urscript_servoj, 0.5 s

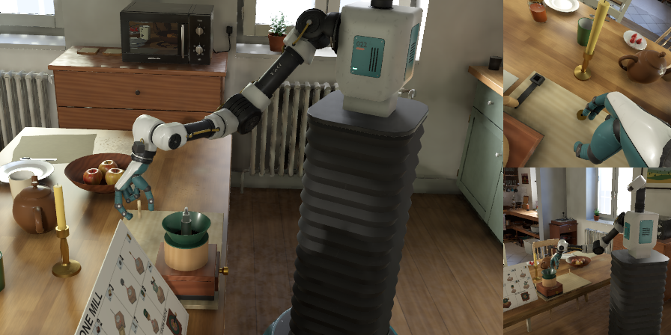R joints 27 28 67 21 -77 56, 523 -457 141, 3 45 -89, 48 -79 -38, 48, tips 15 15 124, 24 78 125, 7 78 125, -10 41 66, -22 39 59. Torso joints 458. Base. Camera 1613 405 902, -82 -40 -41, -45 89 4
servoj([0.4665, 0.4844, 1.1774, 0.3657, -1.3438, 0.9749])
rq_move(127)
set_thumb([0.015, 0.015, 0.124])
set_index([0.024, 0.078, 0.125])
set_middle([0.007, 0.078, 0.125])
set_ring([-0.010, 0.041, 0.066])
set_little([-0.022, 0.039, 0.059])
set_torso([0.458])
set_base([0.000, 0.000, 0.0000])

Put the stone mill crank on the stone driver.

servoj([0.4692, 0.4836, 1.1723, 0.3647, -1.3425, 0.9729])
rq_move(126)
set_thumb([0.015, 0.014, 0.124])
set_little([-0.021, 0.040, 0.059])
set_base([0.104, 0.087, -0.1366])
